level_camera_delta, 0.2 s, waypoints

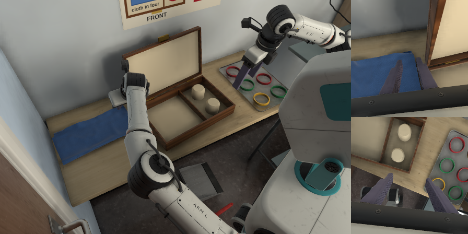R 258 640 706, -15 98 15, 72 0 69, 82. L -182 756 685, -29 85 45, 87 3 50, 35. Base. Camera 1652, 2 77 64, 100 -2 0

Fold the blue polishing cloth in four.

R500500501 L513494482491499497500 B500500500
